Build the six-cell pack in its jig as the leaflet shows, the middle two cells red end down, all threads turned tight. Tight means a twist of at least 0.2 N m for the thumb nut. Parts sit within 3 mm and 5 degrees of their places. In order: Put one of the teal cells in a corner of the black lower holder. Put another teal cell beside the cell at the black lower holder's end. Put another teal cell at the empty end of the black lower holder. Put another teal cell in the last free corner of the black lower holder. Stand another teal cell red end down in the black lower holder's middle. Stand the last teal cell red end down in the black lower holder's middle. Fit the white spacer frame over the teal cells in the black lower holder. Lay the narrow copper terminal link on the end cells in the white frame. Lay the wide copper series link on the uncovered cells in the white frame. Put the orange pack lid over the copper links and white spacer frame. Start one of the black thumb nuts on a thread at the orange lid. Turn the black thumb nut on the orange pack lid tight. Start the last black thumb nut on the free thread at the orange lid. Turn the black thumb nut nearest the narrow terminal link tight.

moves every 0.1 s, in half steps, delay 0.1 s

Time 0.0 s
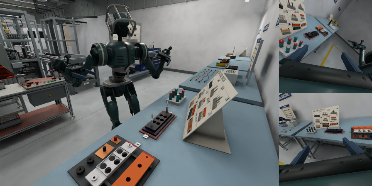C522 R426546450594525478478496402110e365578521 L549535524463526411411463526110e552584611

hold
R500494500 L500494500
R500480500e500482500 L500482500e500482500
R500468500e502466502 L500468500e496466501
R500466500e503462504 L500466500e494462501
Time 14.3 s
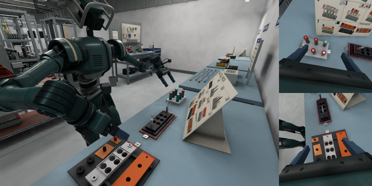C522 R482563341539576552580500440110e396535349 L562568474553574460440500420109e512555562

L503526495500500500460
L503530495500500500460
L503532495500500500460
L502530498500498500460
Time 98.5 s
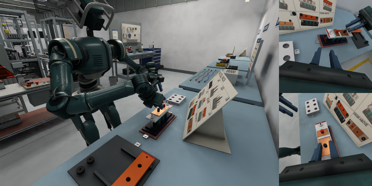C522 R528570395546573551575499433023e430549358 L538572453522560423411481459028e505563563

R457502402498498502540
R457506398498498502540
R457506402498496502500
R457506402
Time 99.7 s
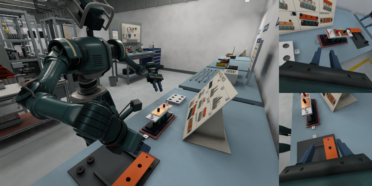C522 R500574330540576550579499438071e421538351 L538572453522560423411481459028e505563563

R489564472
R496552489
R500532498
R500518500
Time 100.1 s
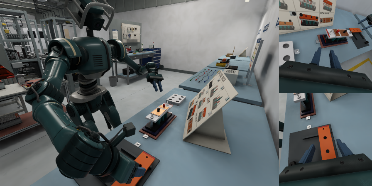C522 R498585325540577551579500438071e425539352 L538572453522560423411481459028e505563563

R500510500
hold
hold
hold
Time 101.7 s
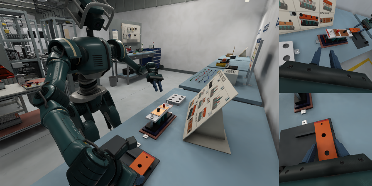C522 R499596327540577550579500438055e427543355 L538572453522560423411481459028e505563563

hold
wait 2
R500488500
R500472500
R500446500
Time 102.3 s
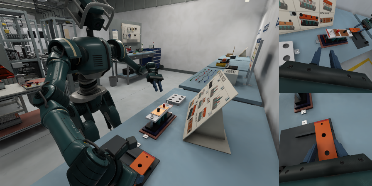C522 R499594327540577550579500438055e426542354 L538572453522560423411481459028e505563563

R501426504
R504410511
R511408524
R521416545
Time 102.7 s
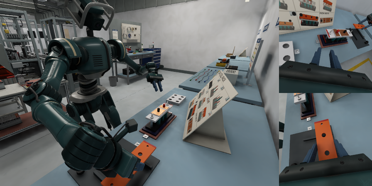C522 R499577328540577550579499438055e421537351 L538572453522560423411481459028e505563563

R528432564
R535456577
R539476588
R542492592
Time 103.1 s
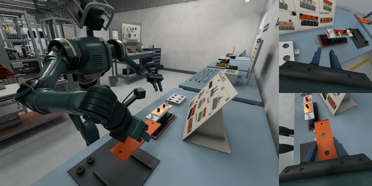C522 R506565343540577549579499438055e419538351 L538572453522560423411481459028e505563563

R542498592
R542500592
R542500594
R540500592e534520516
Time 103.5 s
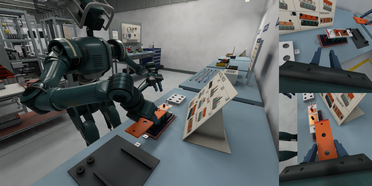C522 R515564363540577550579499438055e423541353 L538572453522560423411481459028e505563563

R542500592
R541498590
R542498594
R542498592
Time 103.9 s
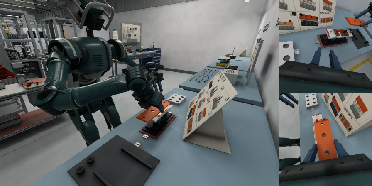C522 R524564384540577550579499438055e432544357 L538572453522560423411481459028e505563563

R539500588
R532512573
R524524554502500500500
R513526528
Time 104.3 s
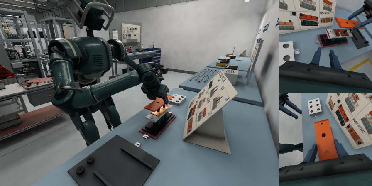C522 R532566402540577550579499438055e440547362 L538572453522560423411481459028e505563563

R504524509
R500516502
R498508500
R500504500
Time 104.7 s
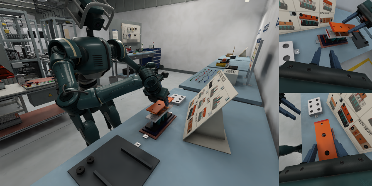C522 R533570404540577550579500438055e440548363 L538572453522560423411481459028e505563563

R500502498
hold
R500500500
hold
R500502500
hold
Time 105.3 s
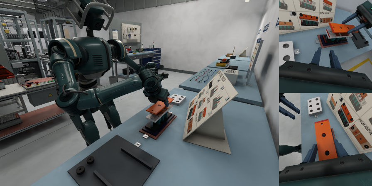C522 R533571404540577550579500438055e440549363 L538572453522560423411481459028e505563563

hold
hold
R498506500
R498514500498500500500
R498516500
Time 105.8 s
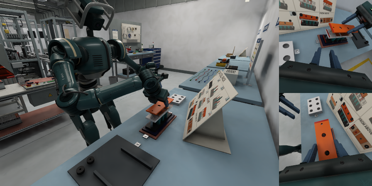C522 R533572404540577550579500438055e439549363 L538572453522560423411481459028e505563563

R500512500
R500512500
R500510500
hold
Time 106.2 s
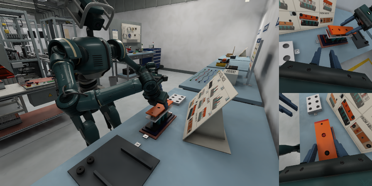C522 R533575404540577550579499438055e439550364 L538572453522560423411481459028e505563563

hold
R500500500
hold
R500502500
R500506500
R500510500
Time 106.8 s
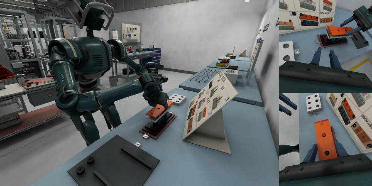C522 R533576404540577550579499438055e439550364 L538572453522560423411481459028e505563563

R500514500
R500514500500500500512
hold
R498504500
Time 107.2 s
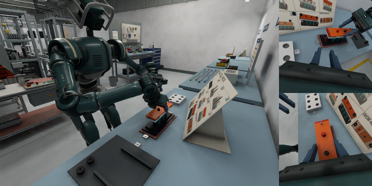C522 R533579404540577550579499438065e439551364 L538572453522560423411481459028e505563563

hold
hold
hold
R500488500
R500472498500498500500
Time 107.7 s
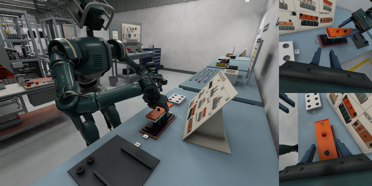C522 R533579404540577550579499438067e439551364 L538572453522560423411481459028e505563563

R488454488496494499500
R471446475489488498473
R447464457481476497500
R426490441473466497500
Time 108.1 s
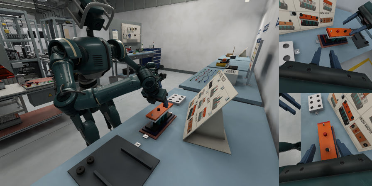C522 R528569400537579548583495444062e436546359 L538572453522560423411481459028e505563563

R418504432471462497500
R418508430471462497500
R416508430469462498500
R416508430469462498500
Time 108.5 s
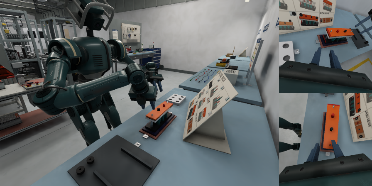C522 R513569387528587539593484468040e426542354 L538572453522560423411481459028e505563563

R417508428472466501500
R420506429474472503500
R418506430479480508500
R418506430482486512500
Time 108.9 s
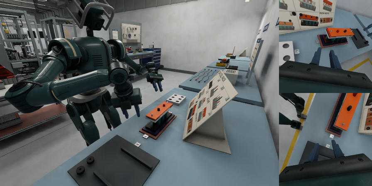C522 R492571369520595524598480499040e407535348 L538572453522560423411481459028e505563563

R418506430482490513500
R418506430480492514500
R418510432480492514500
R418518432482494513500
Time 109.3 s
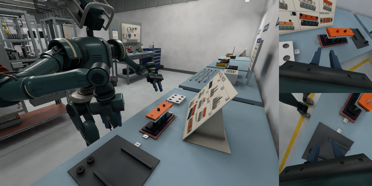C522 R474572354509599511599490509040e393529348 L538572453522560423411481459028e505563563

R428538440486494511500
R442560450487494508500
R464570468491496506500
R483568483494500503500
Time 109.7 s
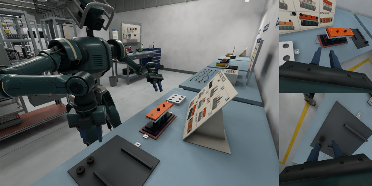C522 R459582341501600500599499514040e384526349 L538572453522560423411481459028e505563563

R493552495
R498534500
R500520500
R502510500
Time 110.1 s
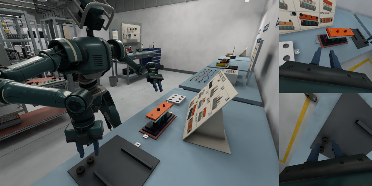C522 R458592340500600499599500514040e384528349 L538572453522560423411481459028e505563563

R500504500
R500502500
R500502500
hold
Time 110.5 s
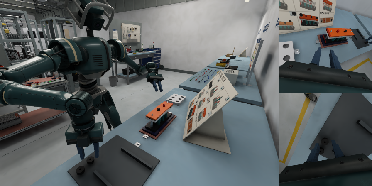C522 R458593340500600499599500514040e384528349 L538572453522560423411481459028e505563563

hold
hold
R498512502500498500495
R496524503
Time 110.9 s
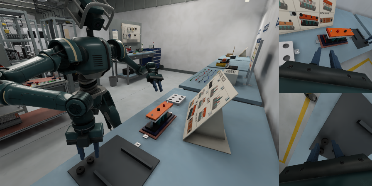C522 R458595340500600499599500514040e384528349 L538572453522560423411481459028e505563563

R498528500
R500526500
R500518500
hold
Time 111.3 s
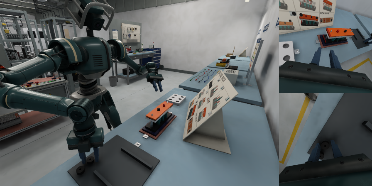C522 R458600340500600499599500515035e385530349 L538572453522560423411481459028e505563563

hold
R500498500500500500479
hold
hold
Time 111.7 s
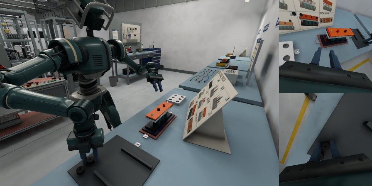C522 R458600340500600499599500515026e385530349 L538572453522560423411481459028e505563563

hold
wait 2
R500486500
R500470500
R500442500
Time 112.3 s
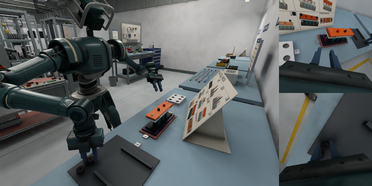C522 R458598340500600499599500515026e384529349 L538572453522560423411481459028e505563563

R502418502502498500500
R507404505500494500500
R516400511500488500500
R535408524500474500500
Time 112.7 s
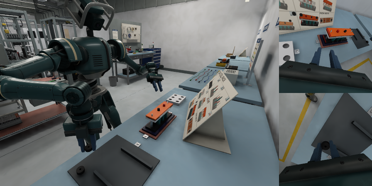C522 R459579341501600499598500518026e384525349 L538572453522560423411481459028e505563563

R554426537500460502500
R572454550500448502500
R584476558500438500500
R589492561500434500500e600512500
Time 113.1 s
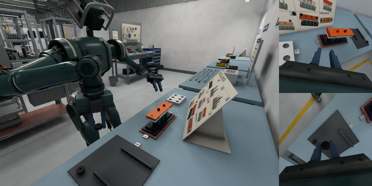C522 R472565350500600499587500549026e402530347 L538572453522560423411481459028e505563563

R589498561500436500500e594494503
R589500563500438500500e591486507
R587502563500442500500e592488515
R587502563502448500500e592486522
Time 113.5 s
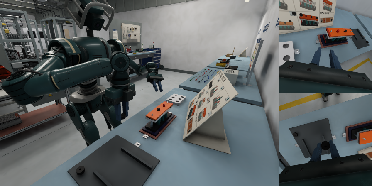C522 R491565364500600499554501584026e423528349 L538572453522560423411481459028e505563563

R589500563502450500500e595484529
R589500561500452498500e588488535
R589502561500452498500e590494544
R577508555500458498500
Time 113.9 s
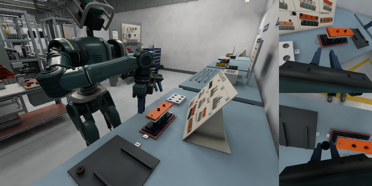C522 R511565378500600499518501598026e443525357 L538572453522560423411481459028e505563563

R559516544500468498500
R535524524500480498500
R514528510
R502522502
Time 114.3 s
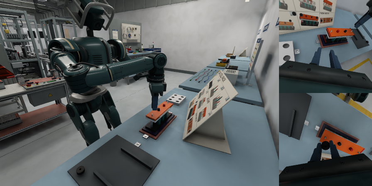C522 R522569386500600499497501600026e451527363 L538572453522560423411481459028e505563563

R500512500
R500506500
hold
R500502498
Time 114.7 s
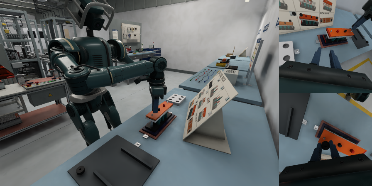C522 R522571386500600499497501600026e451527363 L538572453522560423411481459028e505563563

hold
R500502500
hold
hold
hold
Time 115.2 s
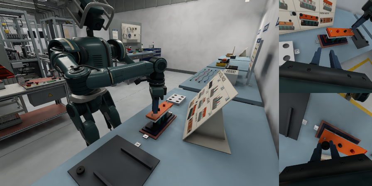C522 R522572386500600499497501600026e451528363 L538572453522560423411481459028e505563563

R490504500
R482508499502500502500
R485510497
R492512499
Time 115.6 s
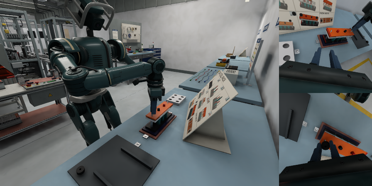C522 R519573386500600500497500600026e449529361 L538572453522560423411481459028e505563563

R496512501
R498512500
R500514500500502500500
R500514500
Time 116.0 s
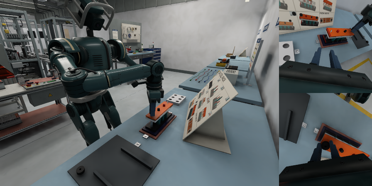C522 R519576386500600500498500600026e448530361 L538572453522560423411481459028e505563563

R500508500
hold
hold
R500504500500546500500
R500504500500592500500
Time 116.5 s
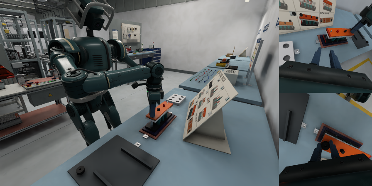C522 R519577386500600500503500600026e448530361 L538572453522560423411481459028e505563563

R500504500500608500500
R500504500500610500500
R500504500500610500500
R500504500498612500500
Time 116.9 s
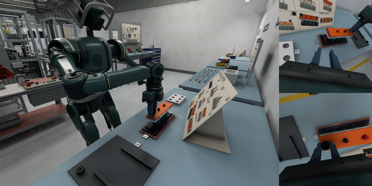C522 R519577386500600500574500567026e448532362 L538572453522560423411481459028e505563563

R500504500498612502500
R500504500500610502500e499520506
R498504500500610502500
R498504498500612502500
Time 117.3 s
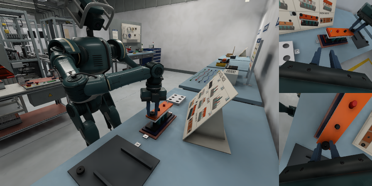C522 R519577386500600500600500490026e448535363 L538572453522560423411481459028e505563563

R498504500500612502500
R498504500498610502500
R498504500500612502500e500498500
R498502500500612502500
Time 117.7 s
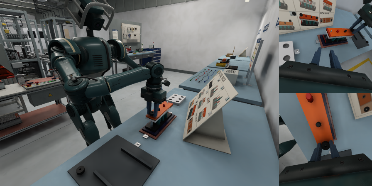C522 R519577386501600500567499426026e448537364 L538572453522560423411481459028e505563563

R498502500500610502500
R498502500500610502500e498500498
R498502500500610502500
R498502500500610502500
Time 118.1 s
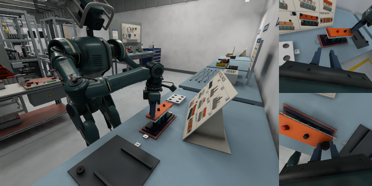C522 R519577386501600500480500402026e448537363 L538572453522560423411481459028e505563563

R498502500500610502500e500504502
R498502500500610502500e499490496
R498502500500610502500
R498502502500610502500
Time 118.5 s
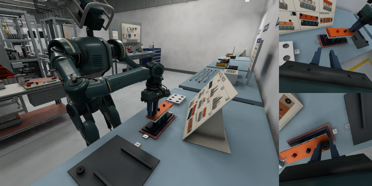C522 R519577386501600500414500450026e448536363 L538572453522560423411481459028e505563563

R498502502500608502500e500504502
R498502502500610502500e500496498
R498502502500610502500
R498502502500602502500
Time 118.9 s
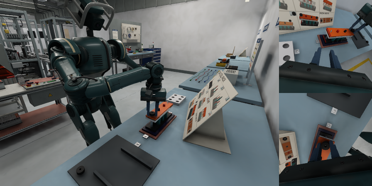C522 R519577386500600499402501520026e448537363 L538572453522560423411481459028e505563563

R498502502500572502500
R498502502500542502510
R500502502500516500506
hold
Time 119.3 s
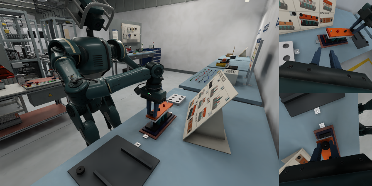C522 R519577386500600499429500570031e448539364 L538572453522560423411481459028e505563563

hold
R500500500502492502500
R500500500502454502500
R500498500500414500500
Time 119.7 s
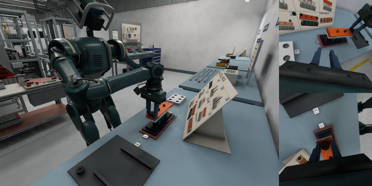C522 R519577386500600500424500565032e449538364 L538572453522560423411481459028e505563563

R500498498500394498500
R500500500500390498500
R500500500500390500500
R500500500500390500500
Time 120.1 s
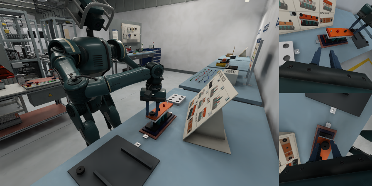C522 R519577386500600500400500492032e448535363 L538572453522560423411481459028e505563563

R500500498502390500500
R500500500502390500500
R500500500500392500500
R500500500500390500500
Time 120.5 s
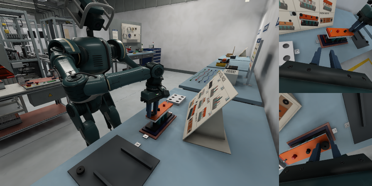C522 R519577386500600500439500421032e448532362 L538572453522560423411481459028e505563563

R500500500502390500500
R500500500502390498500
R500500500500390498500
R500500500500392500500
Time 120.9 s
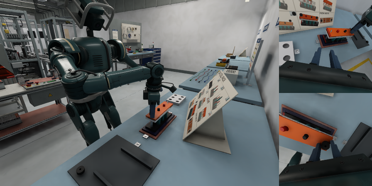C522 R519577386500600500518500402032e448530361 L538572453522560423411481459028e505563563

R500500500500392500500
R500500500502390500500
R500500500502388500500
R500500500500390500500
